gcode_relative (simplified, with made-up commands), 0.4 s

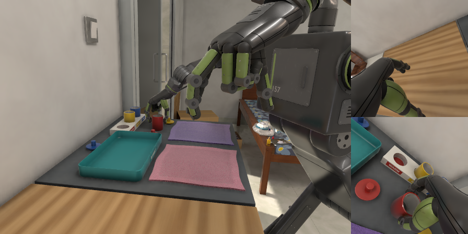R 378 -430 46, 0 0 -100, 91 -42 0, 49, tips 15 14 125, 24 79 126, 6 78 126, -10 41 66, -21 39 60. L 422 253 269, 0 0 -100, -100 0 0, 96, tips 15 12 123, 24 -105 124, 6 -106 125, -10 -40 66, -21 -39 60. Base. Camera 596 548 346, -28 -92 -28, -96 29 2

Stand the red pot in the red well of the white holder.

T1 G91 G1 X0.6 Y-0.4 Z1.8 A0.0 B0.0 C0.0 S31.9
T1 M100 (thumb) 0.1 -1.6 0.0
T1 M100 (index) 0.0 -7.0 0.0
T1 M100 (middle) 0.0 1.3 -0.9
